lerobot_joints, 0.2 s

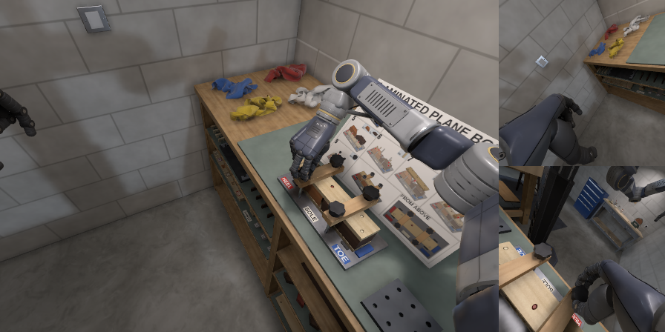R joints 25 85 -79 47 115 -106 -103, 528 -151 142, -1 1 -100, -66 75 1, 24, tips 15 28 124, 25 65 125, 5 69 125, -10 43 56, -22 42 51. L joints 89 97 -49 103 95 -92 18, 402 382 342, 0 0 -100, -100 0 0, 44, tips 15 -6 124, 15 -87 125, 6 -44 74, -10 -40 66, -21 -39 59. Torso joints 590. Base. Head 0 46. Camera 113 0 593, 69 0 -72, 0 -100 0
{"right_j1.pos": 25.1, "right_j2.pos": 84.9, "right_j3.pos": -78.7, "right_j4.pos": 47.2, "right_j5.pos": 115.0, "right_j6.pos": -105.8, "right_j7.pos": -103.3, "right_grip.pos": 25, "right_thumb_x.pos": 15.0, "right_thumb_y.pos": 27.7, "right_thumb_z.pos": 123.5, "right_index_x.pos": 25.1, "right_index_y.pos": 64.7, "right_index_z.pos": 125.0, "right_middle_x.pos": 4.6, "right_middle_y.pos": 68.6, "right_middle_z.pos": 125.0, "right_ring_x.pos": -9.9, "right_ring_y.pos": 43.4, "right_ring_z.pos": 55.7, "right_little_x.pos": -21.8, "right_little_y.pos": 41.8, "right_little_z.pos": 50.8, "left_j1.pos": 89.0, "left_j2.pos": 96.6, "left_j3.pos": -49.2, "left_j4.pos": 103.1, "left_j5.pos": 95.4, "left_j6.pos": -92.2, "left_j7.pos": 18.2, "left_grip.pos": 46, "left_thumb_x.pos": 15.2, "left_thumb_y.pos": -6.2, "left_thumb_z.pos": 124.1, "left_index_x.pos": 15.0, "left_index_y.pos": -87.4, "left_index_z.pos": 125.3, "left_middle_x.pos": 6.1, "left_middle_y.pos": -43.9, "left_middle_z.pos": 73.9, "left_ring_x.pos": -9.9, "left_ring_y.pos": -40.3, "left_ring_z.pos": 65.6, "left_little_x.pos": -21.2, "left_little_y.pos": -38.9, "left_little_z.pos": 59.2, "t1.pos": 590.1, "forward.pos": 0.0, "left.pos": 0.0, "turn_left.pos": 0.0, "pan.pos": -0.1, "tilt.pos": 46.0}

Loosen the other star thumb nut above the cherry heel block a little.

{"right_j1.pos": 24.3, "right_j2.pos": 85.2, "right_j3.pos": -78.9, "right_j4.pos": 46.5, "right_j5.pos": 114.7, "right_j6.pos": -105.9, "right_j7.pos": -103.6, "right_grip.pos": 10, "right_thumb_x.pos": 14.0, "right_thumb_y.pos": 66.7, "right_thumb_z.pos": 104.5, "right_index_x.pos": 20.6, "right_index_y.pos": 45.2, "right_index_z.pos": 117.3, "right_middle_x.pos": 5.0, "right_middle_y.pos": 47.2, "right_middle_z.pos": 116.1, "right_ring_x.pos": -10.1, "right_ring_y.pos": 43.6, "right_ring_z.pos": 55.6, "right_little_x.pos": -21.3, "right_little_y.pos": 41.4, "right_little_z.pos": 51.4, "left_j1.pos": 89.0, "left_j2.pos": 96.6, "left_j3.pos": -49.3, "left_j4.pos": 103.0, "left_j5.pos": 95.3, "left_j6.pos": -92.1, "left_j7.pos": 18.0, "left_grip.pos": 46, "left_thumb_x.pos": 15.2, "left_thumb_y.pos": -6.2, "left_thumb_z.pos": 124.1, "left_index_x.pos": 14.9, "left_index_y.pos": -87.4, "left_index_z.pos": 125.8, "left_middle_x.pos": 6.1, "left_middle_y.pos": -43.9, "left_middle_z.pos": 74.0, "left_ring_x.pos": -10.0, "left_ring_y.pos": -40.4, "left_ring_z.pos": 65.4, "left_little_x.pos": -20.9, "left_little_y.pos": -38.9, "left_little_z.pos": 59.2, "t1.pos": 590.1, "forward.pos": -0.1, "left.pos": 0.0, "turn_left.pos": 0.0, "pan.pos": -0.1, "tilt.pos": 46.0}
